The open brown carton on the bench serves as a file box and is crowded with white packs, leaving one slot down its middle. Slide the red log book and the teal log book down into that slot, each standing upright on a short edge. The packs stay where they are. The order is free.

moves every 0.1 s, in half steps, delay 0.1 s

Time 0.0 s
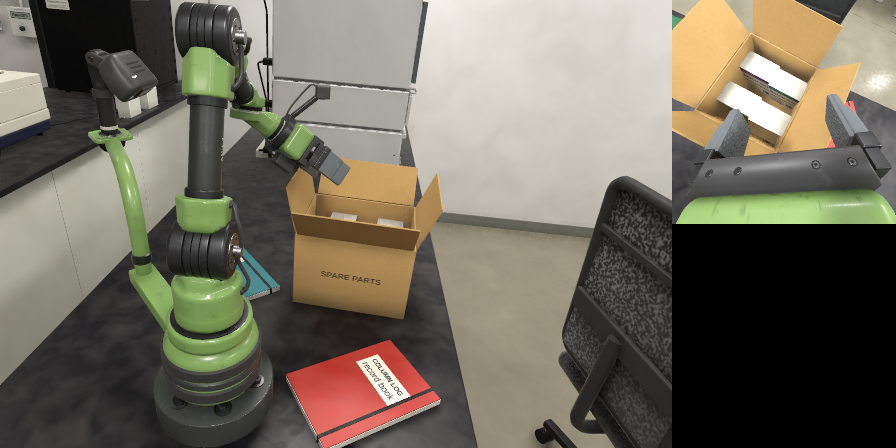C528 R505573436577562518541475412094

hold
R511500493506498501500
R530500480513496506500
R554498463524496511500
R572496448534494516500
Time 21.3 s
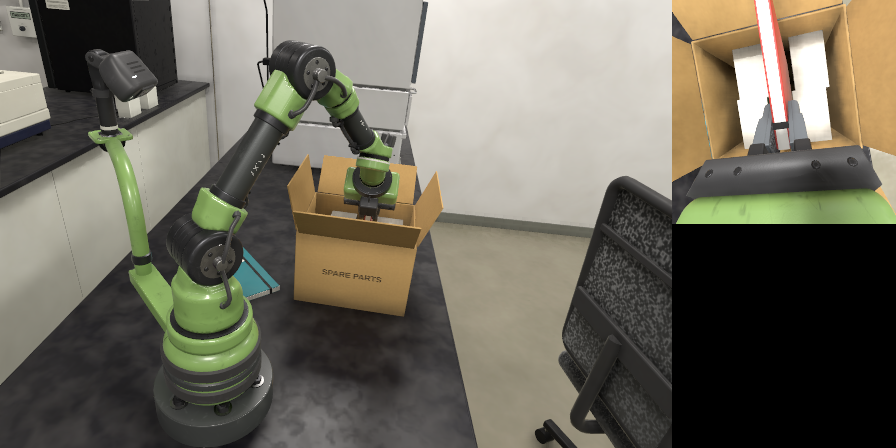C528 R525597445509579560599500485014

R502518500
R502512502
hold
hold
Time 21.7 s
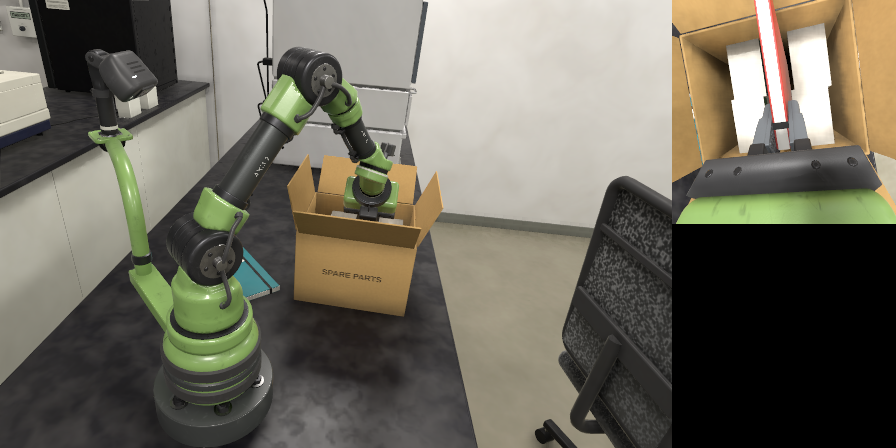C528 R526600445509579560599500485014

R500500500
hold
hold
hold
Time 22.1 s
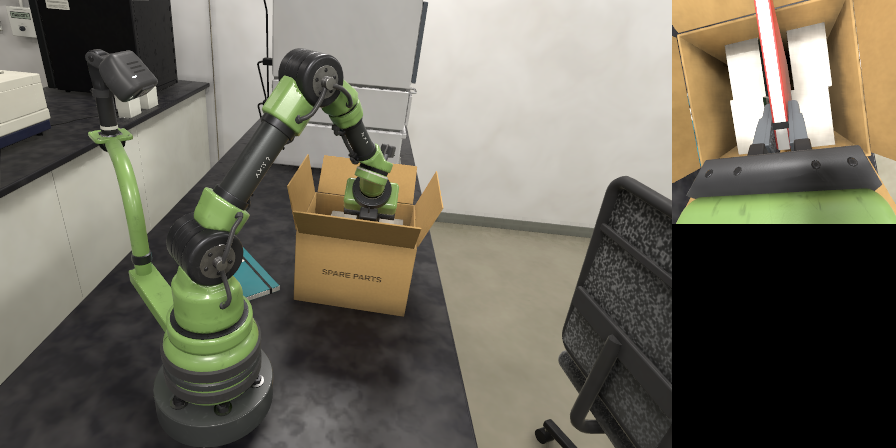C528 R526600445509579560599500485014

R500498500500500500514
hold
hold
hold
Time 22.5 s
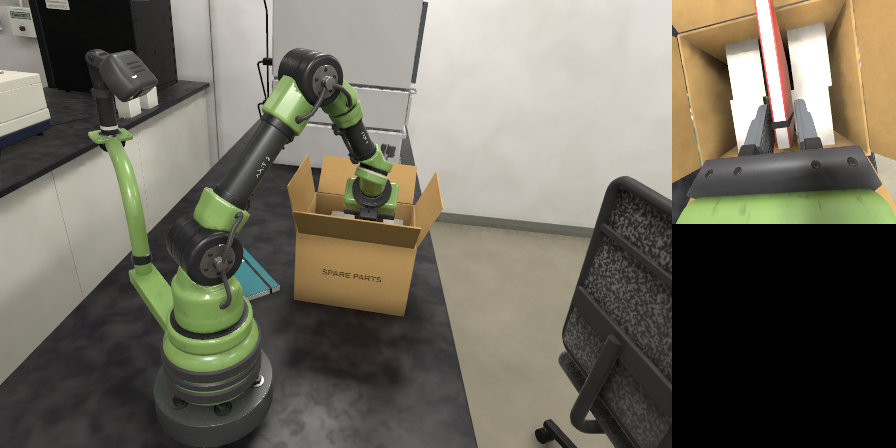C528 R526600445509579560599500485028

hold
R500498500
R500492498
R499484496
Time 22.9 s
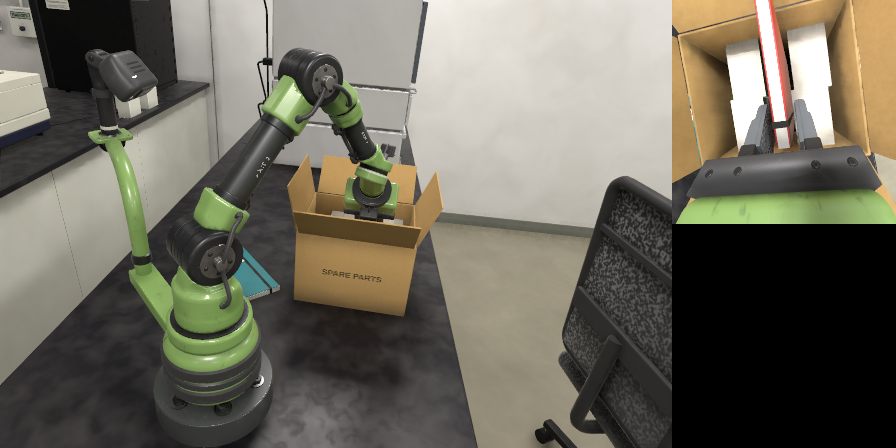C528 R526600445509579560599500485028

R499470492
R498458488
R498442486
R498430482
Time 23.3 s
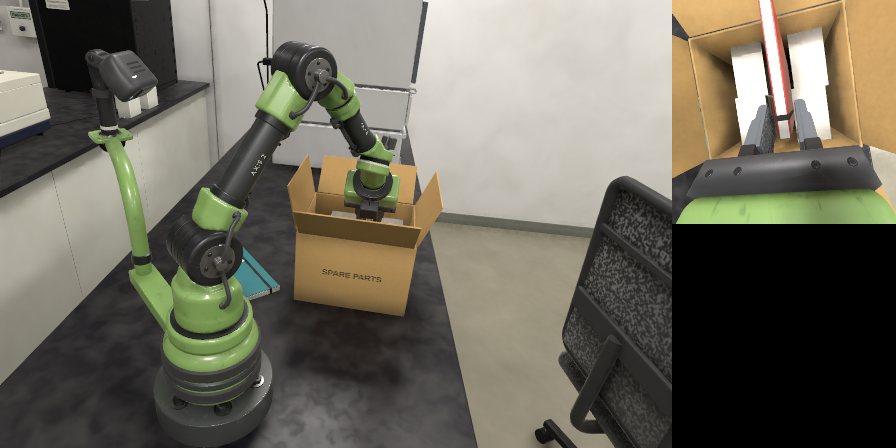C528 R525593443509579561599500485028

R497422480
R497422480
R498436484
R499460490
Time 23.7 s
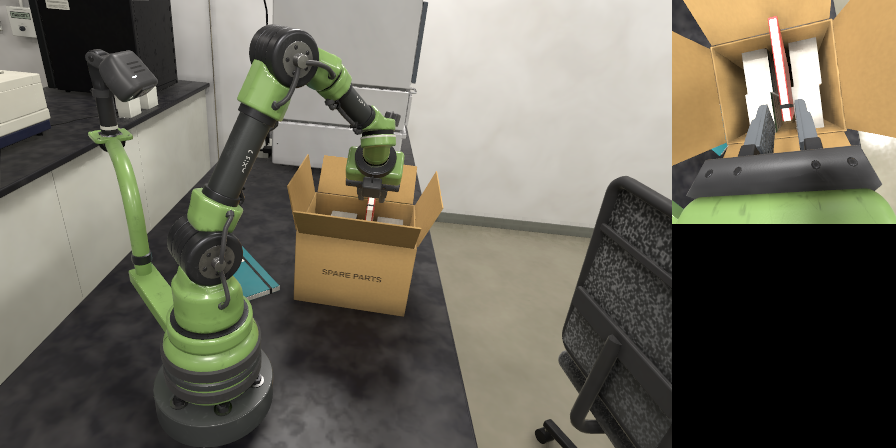C528 R525581440509579561599500485028

hold
hold
hold
hold
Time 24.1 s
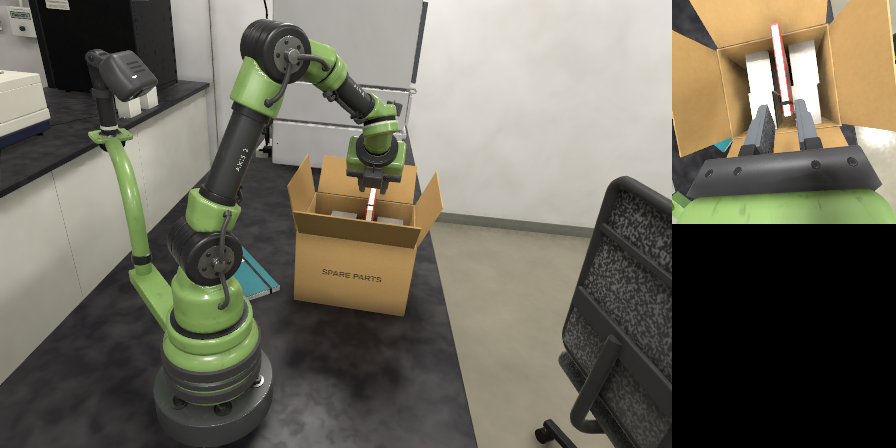C528 R525579440509579560599500485028

R483490508508512503540
R464482517515526510540
R439470528526544517540
R420462534533556522532
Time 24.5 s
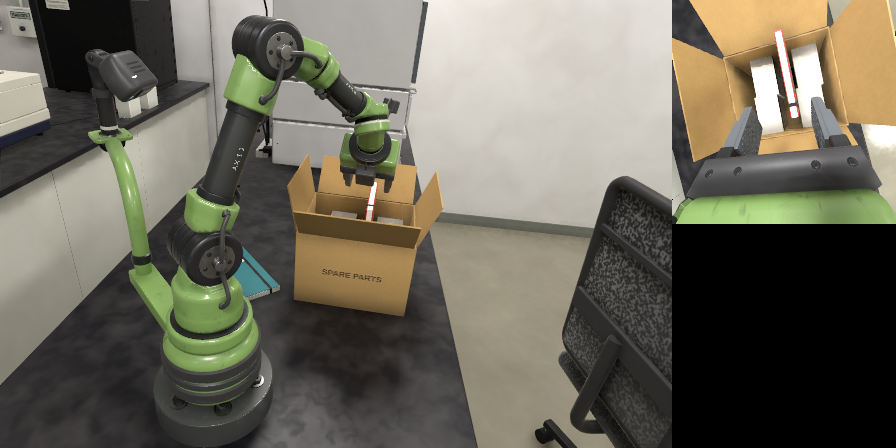C528 R520577442513575565596506474076

R402454537540568529500
R396452536541572533500
R411460526534560532500
R434470517523544525500
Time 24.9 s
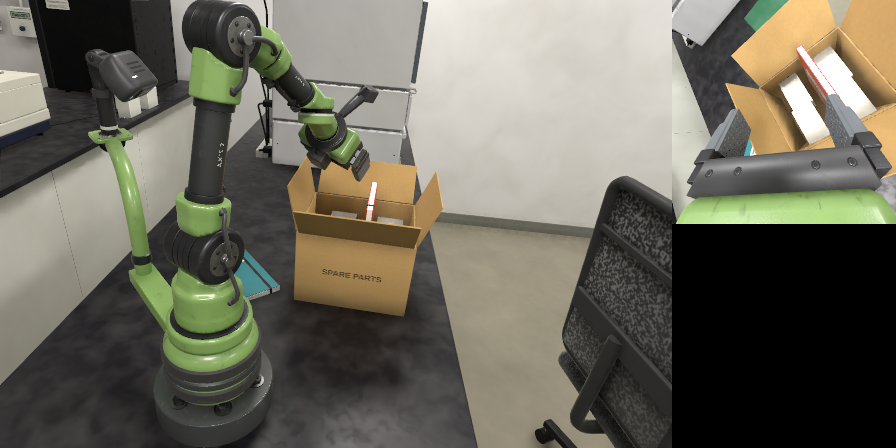C528 R505569448528563572578529444094

R451480510517532522500
R459484509512524519500
R461486507510522517500
R463486507510522517500
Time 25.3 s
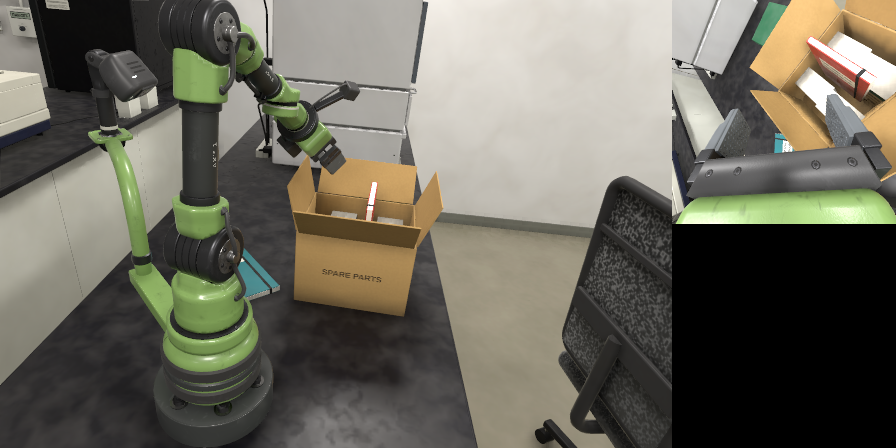C528 R497566449534561572564542435094

R455484510511528521500
R433480513512544535500
R411488511508558549500
R400514505500566561500
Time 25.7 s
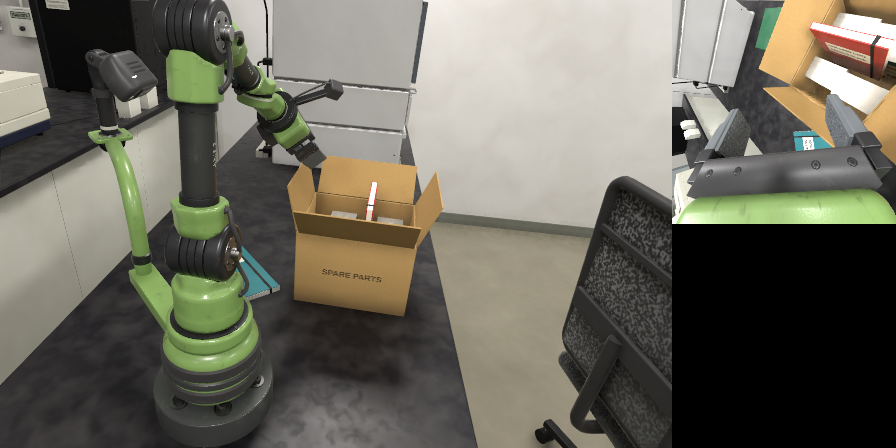C528 R490563451538561569546553428094

R403548496488570564500
R416584493478572563500
R430612489469574558500
R442634487462574553500
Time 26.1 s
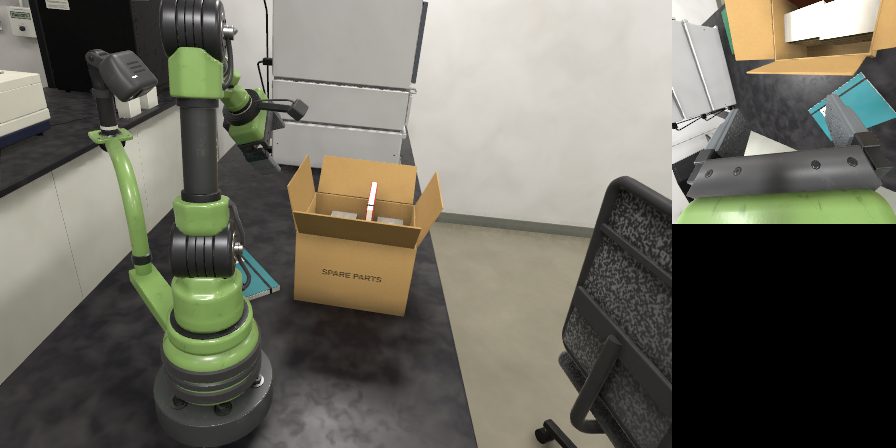C528 R475571451538578549495555417094

R448648485458574548500
R450656484457570542500
R448662486458564534500
R446662489461556525500
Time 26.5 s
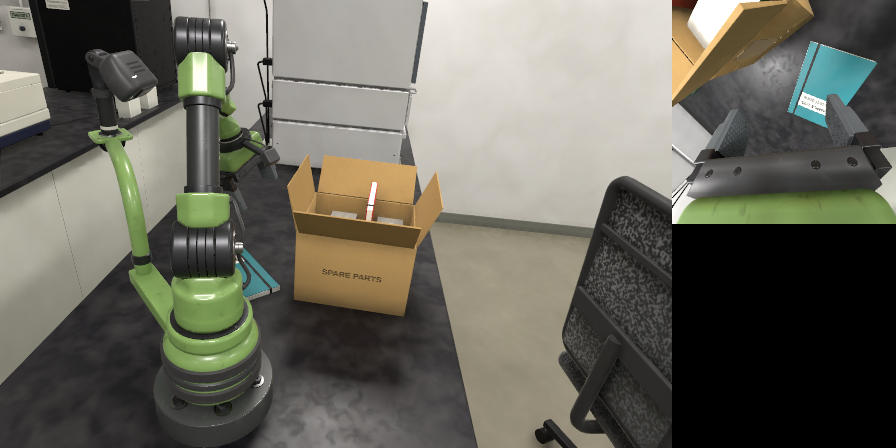C528 R465598448527596511445525420094

R444658491466548518500
R449650494472538516500
R455634498477530513500
R466610498483522510500
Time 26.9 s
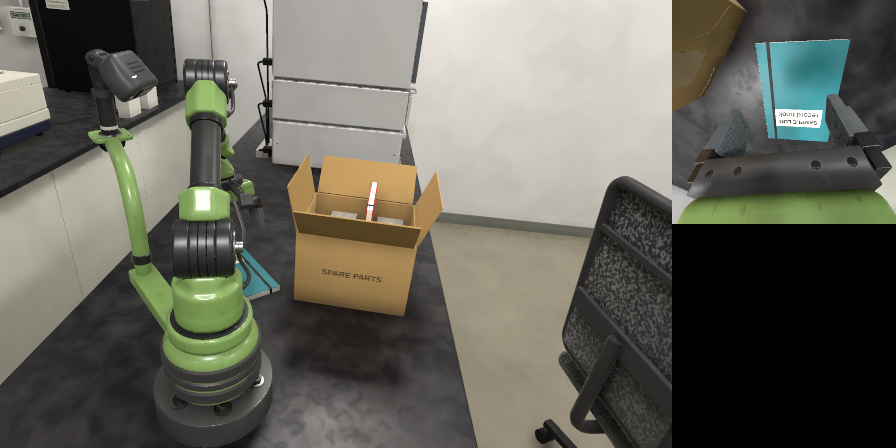C528 R457623447518598488425506434094

R474582499489516507500
R486548500
hold
R498508500
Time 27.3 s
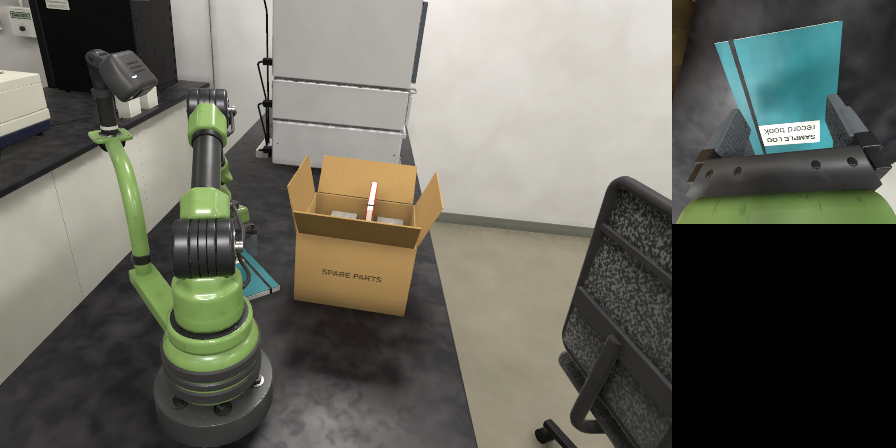C528 R454633447514597482421500439094

hold
hold
R500514500
R502528500
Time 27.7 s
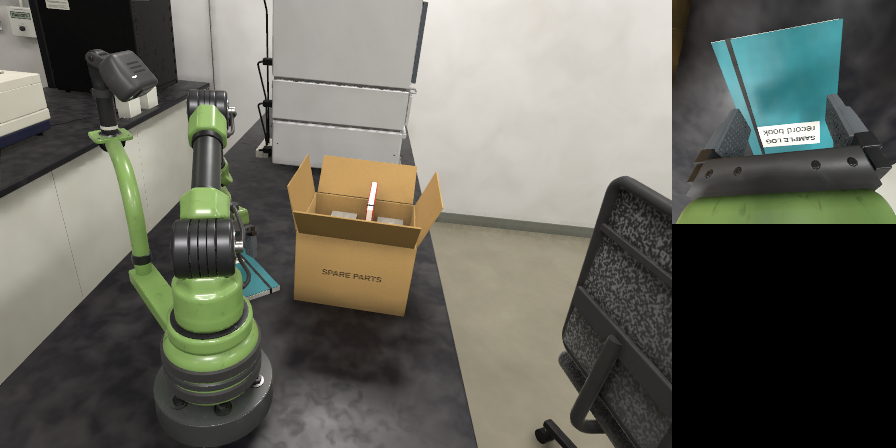C528 R454634447514597482421500439094

R502540500
R500542502
R500534500
R500526498
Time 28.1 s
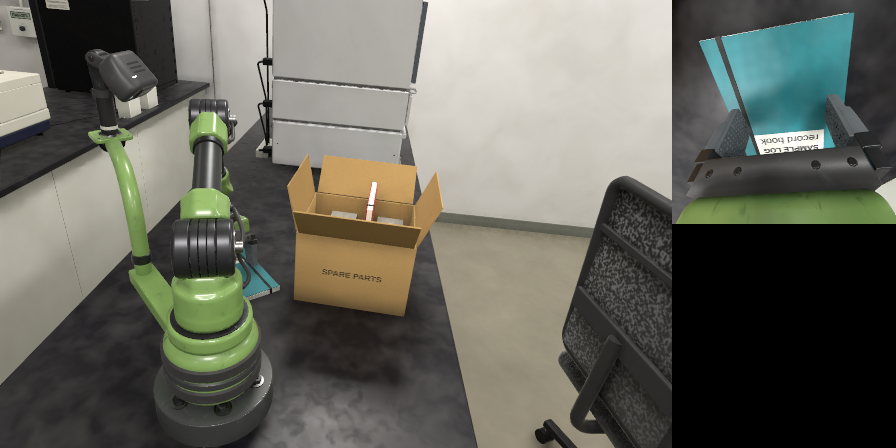C528 R454640447514597482421500439094

R498514482500492500500
R495508462500484500500
R498508436500476500500
R503508417500468498500
